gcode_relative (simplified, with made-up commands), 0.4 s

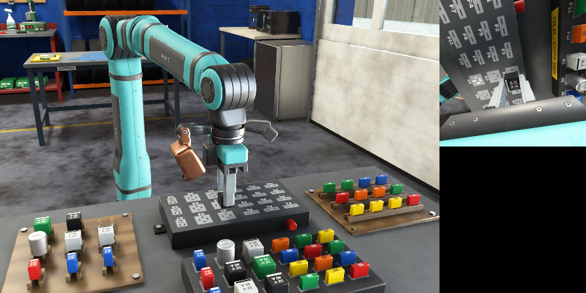R 586 181 79, 0 -1 -100, 100 7 0, 27. Camera 1283 2 460, -91 22 -36, 23 97 0

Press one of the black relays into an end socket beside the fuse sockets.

G91 G1 X0.5 Y0.2 Z-3.0 A0.0 B0.0 C0.0 S0.4
